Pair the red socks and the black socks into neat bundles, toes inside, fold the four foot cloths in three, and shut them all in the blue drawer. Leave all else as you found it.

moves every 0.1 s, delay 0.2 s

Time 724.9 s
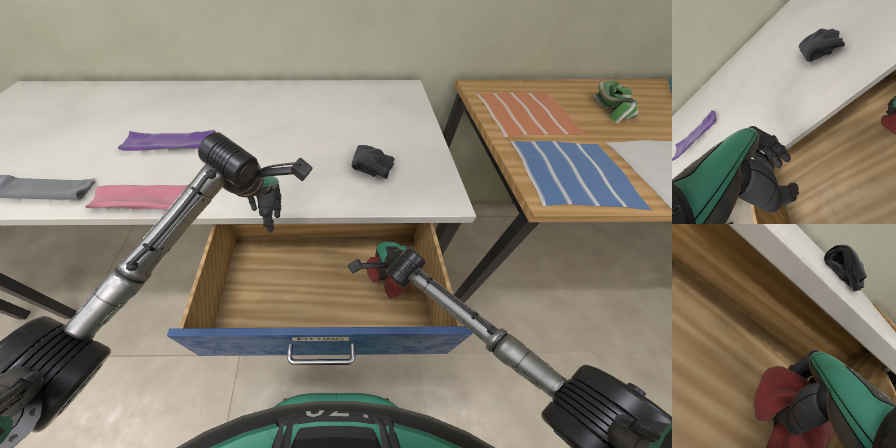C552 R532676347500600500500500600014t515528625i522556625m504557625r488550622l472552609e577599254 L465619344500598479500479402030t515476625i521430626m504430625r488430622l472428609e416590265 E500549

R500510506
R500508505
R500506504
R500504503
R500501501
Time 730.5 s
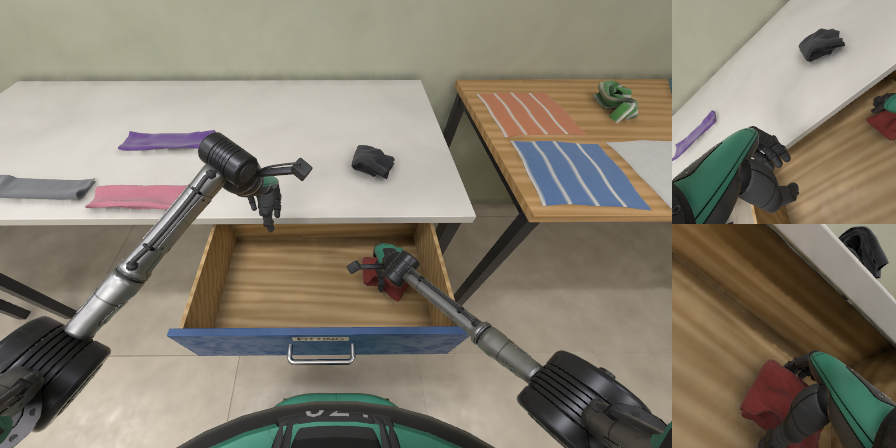C552 R532682349500600500500500600096t515490623i521602625m504604625r488604622l472603603e572599258 L465619344500598479500479402030t515476625i521430626m504430625r488430622l472428609e416590265 E500549

R500484501l500502499 L500499499504500500500
R500483500m500501500 L500498499505500500500
R500482500 L500498499507500500500
R500483497 L499499498507499500500
R500485489 L499499498507499500500
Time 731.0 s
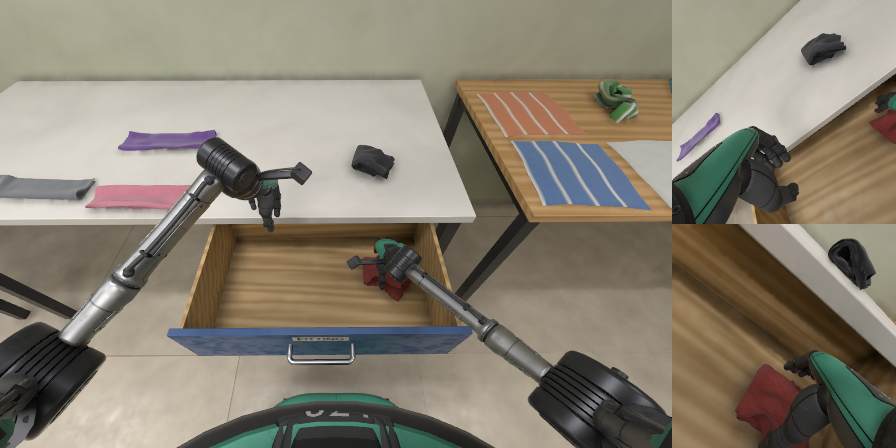C552 R532675350500600500500500600096t515487623i521603625m504607624r487608621l472605602e576598257 L465618344500599486500486401030t515476625i521430626m504430625r488430622l472428609e414591262 E500549

R501486481 L500498499507500500500
R501485479 L501498499507500500500
R501483482 L500498499506500500500
R500479488 L500499499505500500500
R499475493 L499499500504499500500
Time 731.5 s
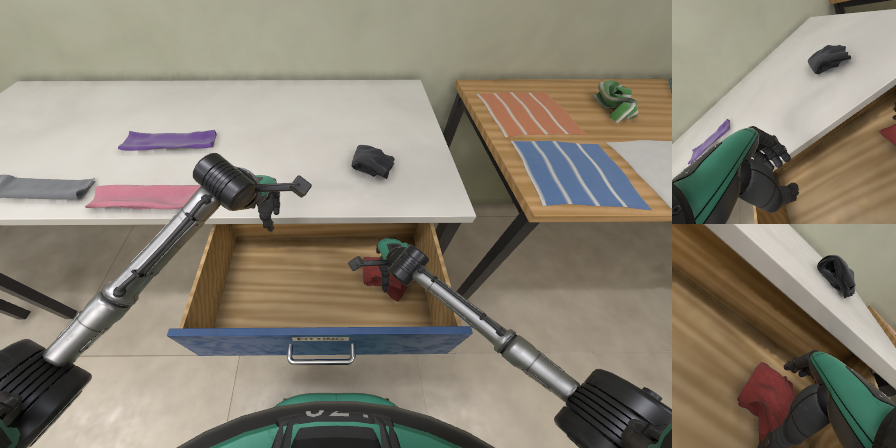C552 R533666342500600500500500600096t515487622i521603625m504608625r487608621l472605602e583598250 L465617344500600500500500400030t515476625i521430626m504430625r488430622l472428609e412592257 E500549

R499471496
R499469497e511494502
R499467498
R498467499501499500500
R498466502502500500500
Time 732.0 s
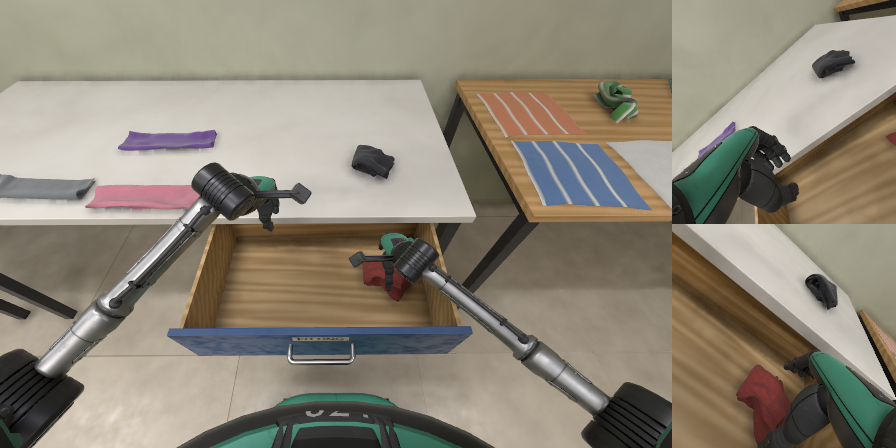C552 R532652339500600500500500600096t515487622i521603625m504608625r487608621l472605602e588596249 L465617344500600503501503400030t515476625i521430626m504430625r488430622l472428609e411592256 E500549

R497466503502500500500
R497466506503500500500
R498466508503500500500
R498469509503500500500
R497473510503500500500
